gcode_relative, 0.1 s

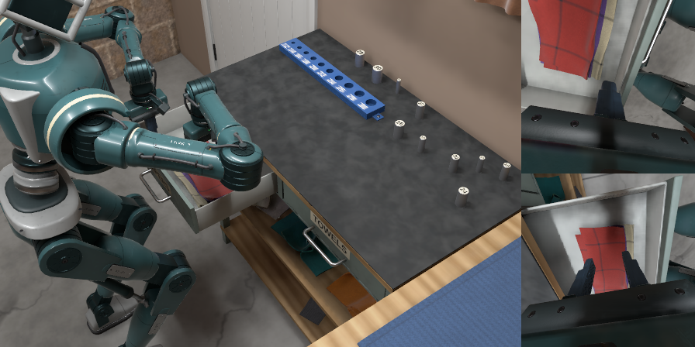R 334 -149 824, 0 0 -100, -100 -8 0, 44. L 255 57 797, 0 1 -100, -100 -1 0, 0. Base. Camera -108 -1212 1884, 34 62 -71, 84 -53 -6

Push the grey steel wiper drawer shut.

T1 G91 G1 X12.0 Y-3.9 Z10.2 A-0.2 B-0.2 C2.2 S44.1
T2 G91 G1 X-7.7 Y-0.6 Z0.9 A0.0 B0.0 C0.0 S0.2
